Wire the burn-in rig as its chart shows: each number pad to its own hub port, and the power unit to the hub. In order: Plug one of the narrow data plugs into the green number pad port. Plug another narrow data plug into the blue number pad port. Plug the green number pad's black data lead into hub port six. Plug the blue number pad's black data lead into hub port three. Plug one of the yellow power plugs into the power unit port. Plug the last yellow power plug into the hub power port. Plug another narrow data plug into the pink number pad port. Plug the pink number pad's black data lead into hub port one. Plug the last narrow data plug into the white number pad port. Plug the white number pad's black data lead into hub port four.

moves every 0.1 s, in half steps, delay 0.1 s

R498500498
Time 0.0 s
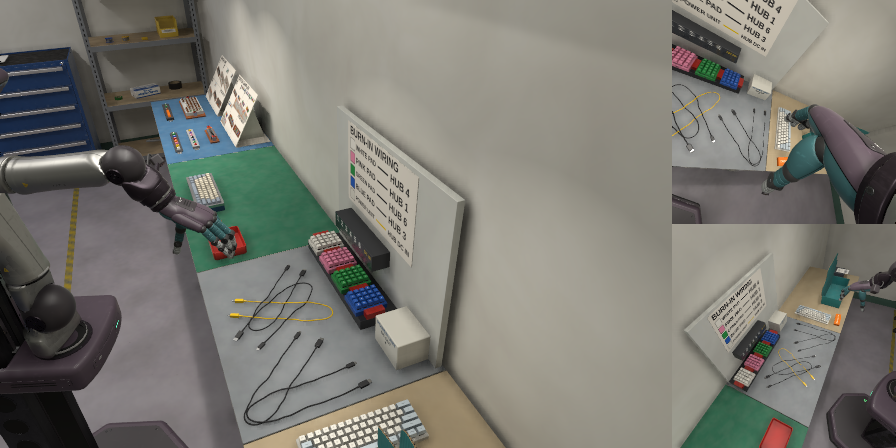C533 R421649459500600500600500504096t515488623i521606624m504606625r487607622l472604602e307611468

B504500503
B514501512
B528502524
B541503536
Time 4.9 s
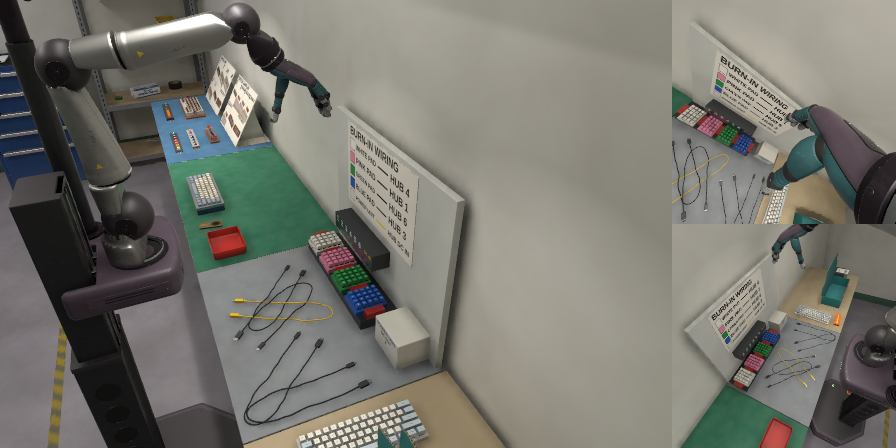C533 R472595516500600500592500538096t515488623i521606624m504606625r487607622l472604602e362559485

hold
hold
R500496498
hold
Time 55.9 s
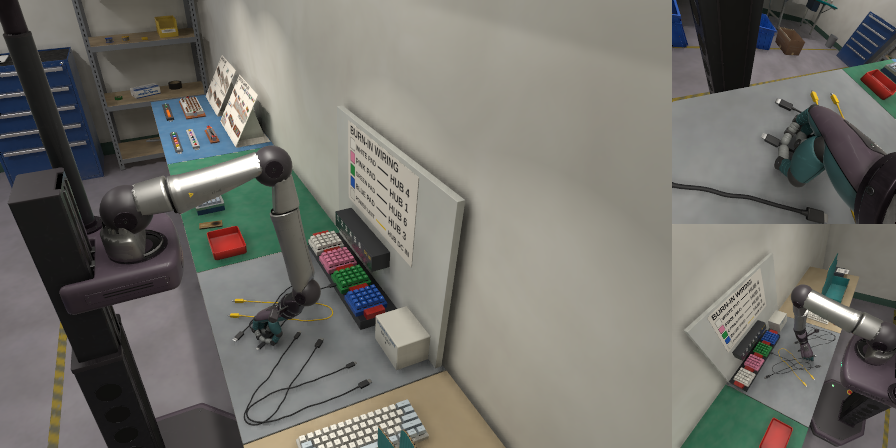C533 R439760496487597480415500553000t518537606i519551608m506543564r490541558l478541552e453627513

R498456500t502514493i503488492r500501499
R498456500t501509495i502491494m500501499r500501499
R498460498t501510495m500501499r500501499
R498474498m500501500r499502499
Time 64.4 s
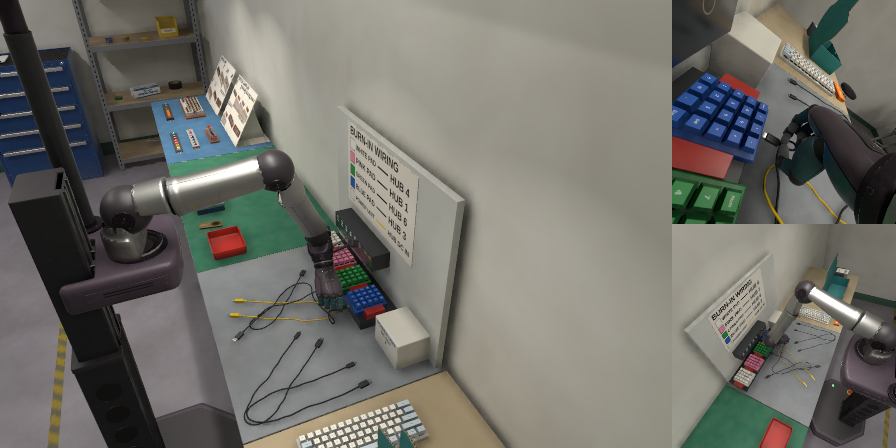C533 R490749517505600493523492403000t517538607i519552609m506545562r489543555l478542550e455627505

R501500492500478500500
R501498492500480500500
R503498496500486500500
R506498499
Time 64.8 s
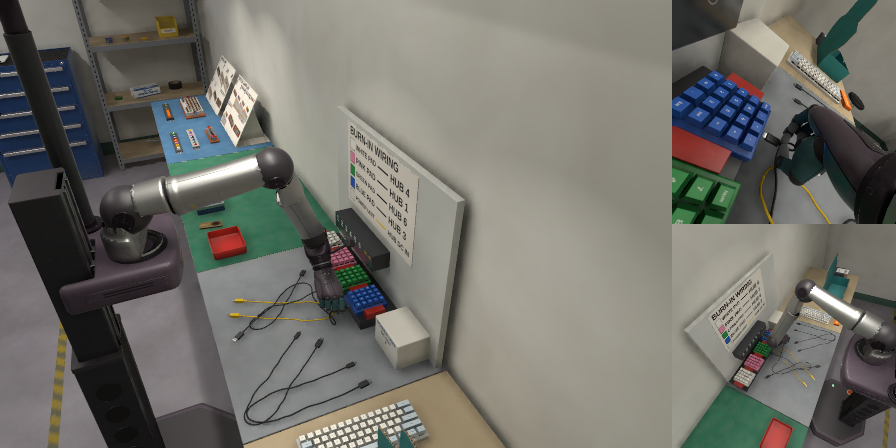C533 R491749516506600493534491406000t517538607i519552609m506545562r489543555l478542550e455625505

R508498501
R508498503
R510498503t502511494i502489492
R511498505t502513492i502487490
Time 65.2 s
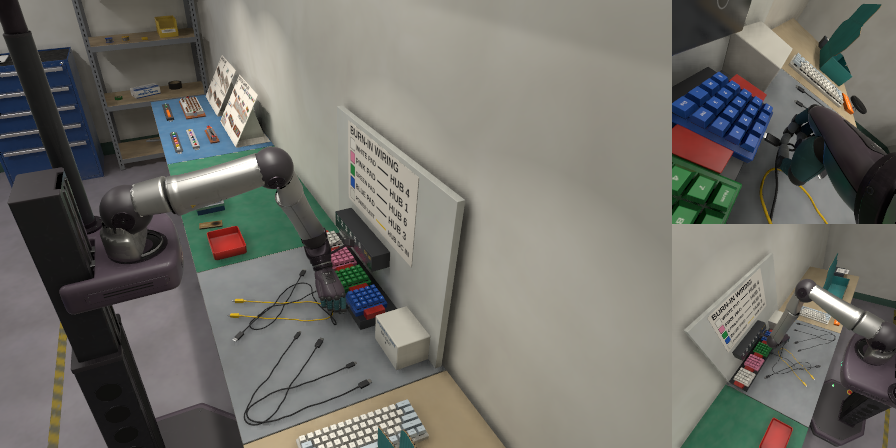C533 R492749516506600493536491407000t517538607i519552609m506545562r489543555l478542550e455625505

Rt503514491i503485489
Rt503516489i503484487
Rt504518488i504482486
Rt504520486i504481484
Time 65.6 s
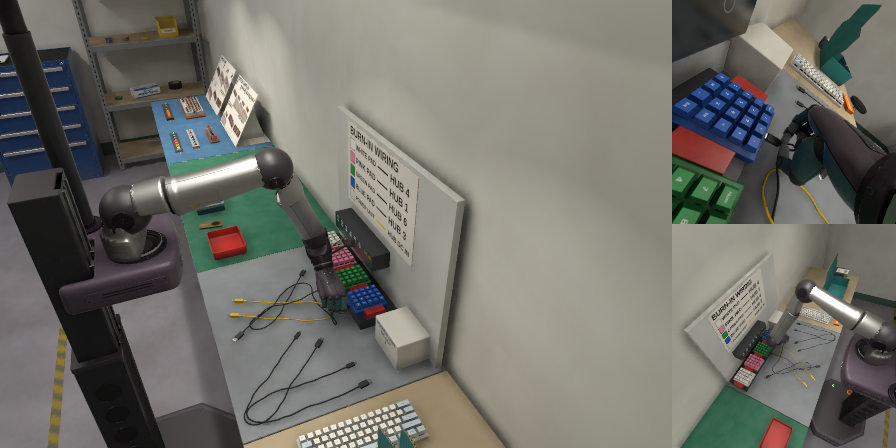C533 R492750517506600493535491407000t516539607i519552609m506545562r489543555l478542550e455625505

hold
hold
hold
R510498503
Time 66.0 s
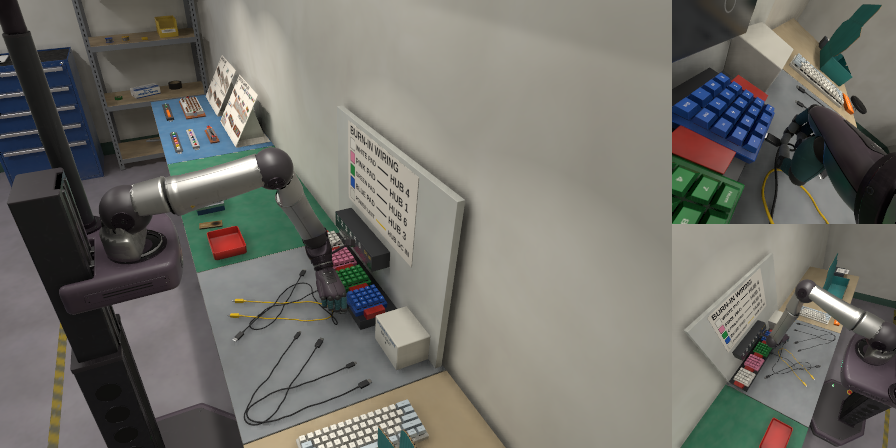C533 R492750517506600493536491407000t516539607i519552609m506545562r489543555l478542550e455625506

R515498504
R517498506
R517496508
R515496506
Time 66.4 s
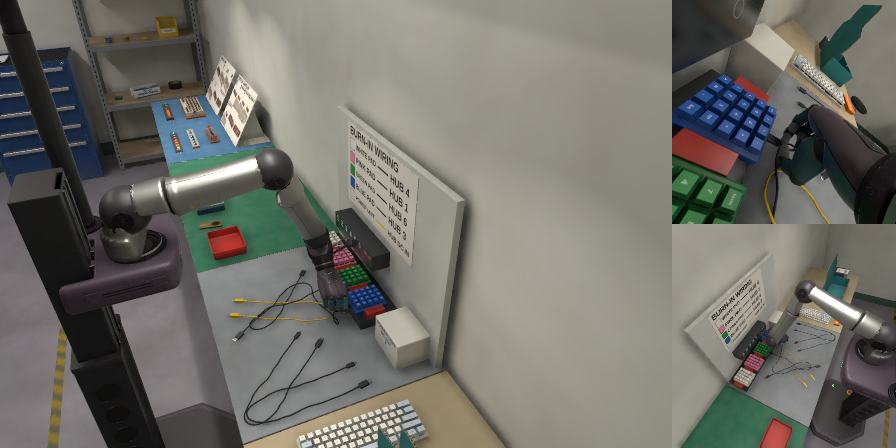C533 R493750517506600493536491407000t516539607i519552609m506545562r489543555l478542550e455626506

hold
R508496503
R502498502
R498498500
